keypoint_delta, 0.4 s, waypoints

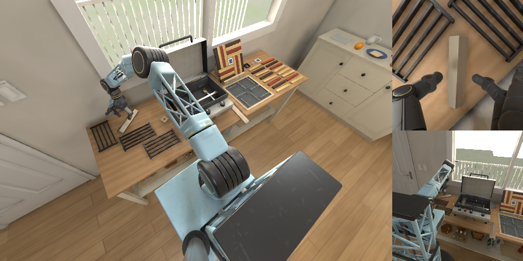R -546 881 677, -7 98 -17, -95 -1 31, 66, tips 0 -46 172, 30 125 157, 0 44 174, -30 125 157. Base. Camera 955, 0 85 53, 100 0 0

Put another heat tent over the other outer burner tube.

R501561503496500502505500499t500500500i500500500m500501500r500499501 B500500500
